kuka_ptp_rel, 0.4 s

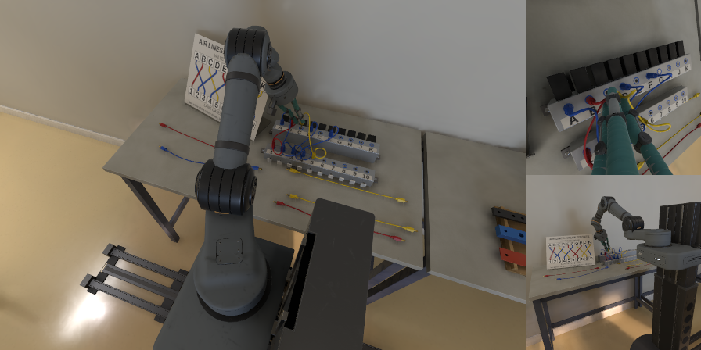R joints 66 15 53 78 -53 54 -8, 72 -653 114, -42 -23 -88, -76 -44 47, 18. Torso joints 837. Base. Camera -37 101 801, 19 -54 -82, -95 -32 0

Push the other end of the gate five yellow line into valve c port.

PTP_REL {A1 -0.25, A2 -0.04, A3 2.29, A4 -1.04, A5 -1.07, A6 -0.17, A7 1.36}
GRIP(0.4)
